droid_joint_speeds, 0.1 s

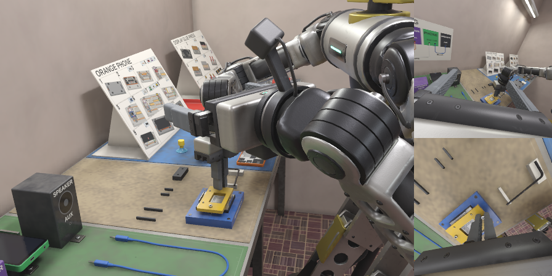R joints 63 25 -79 114 -113 98 124, 343 -49 47, 0 0 -100, -64 -77 0, 7. L joints -9 41 50 128 -58 75 -33, 334 289 333, 55 -83 -7, -83 -56 5, 110. Torso joints 396. Base. Camera 316 776 466, 6 -94 -35, -100 -4 -5

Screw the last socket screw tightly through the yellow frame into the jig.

[-0.03, 0.00, 0.03, 0.01, -0.02, 0.02, 0.29, 1.00, 0.00, 0.00, 0.00, 0.00, 0.00, 0.00, 0.00, 0.00, 0.000, 0.000, 0.000, 0.00]
